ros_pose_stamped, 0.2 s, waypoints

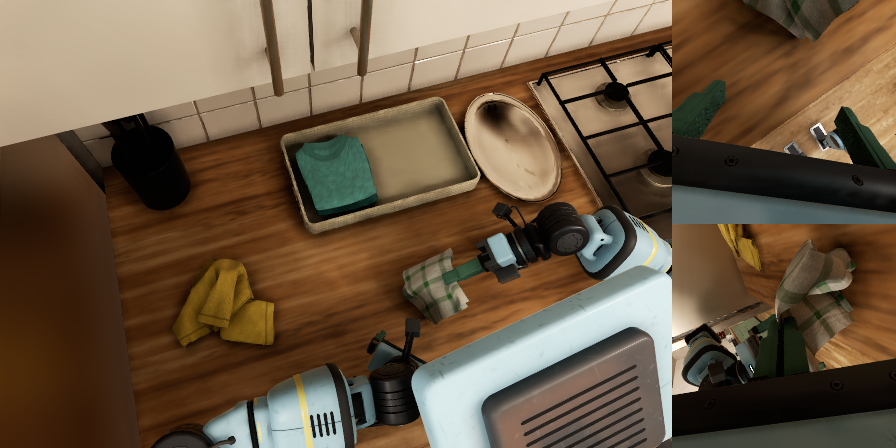R 490 -18 1036, 0 87 -50, -1 -50 -87, 3. L 394 86 965, 36 -37 -85, -72 -70 0, 110. Base. Camera 253 279 1944, 40 -13 -91, -29 -96 1
right_pose: {position: {x: 0.4898, y: -0.0184, z: 1.0363}, orientation: {x: -0.865, y: 0.004, z: 0.003, w: 0.502}}
right_gripper: {position: 0.0030}
left_pose: {position: {x: 0.3943, y: 0.0859, z: 0.9649}, orientation: {x: 0.887, y: -0.373, z: 0.249, w: 0.105}}
left_gripper: {position: 0.1100}
base: {forward: 0.0000, left: 0.0000, turn_left: 0.000}

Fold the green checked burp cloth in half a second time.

right_pose: {position: {x: 0.4893, y: -0.0372, z: 1.0301}, orientation: {x: -0.860, y: 0.005, z: 0.004, w: 0.511}}
right_gripper: {position: 0.0044}
left_pose: {position: {x: 0.3946, y: 0.0861, z: 0.9651}, orientation: {x: 0.887, y: -0.373, z: 0.249, w: 0.105}}
base: {forward: -0.0001, left: -0.0001, turn_left: 0.000}
